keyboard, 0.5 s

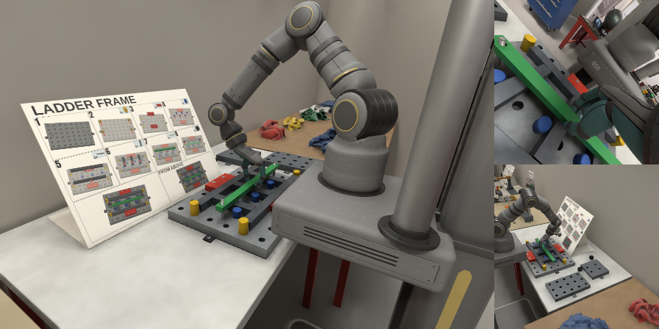R 27 339 714, -2 100 -1, 87 1 -50, 16, tips 14 24 104, 20 53 105, 6 53 105. Base. Camera 388, 1 37 93, 100 -3 0

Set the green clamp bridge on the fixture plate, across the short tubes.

> f4 x15 thumb 0 -3 2 index 0 1 1 middle 0 2 1
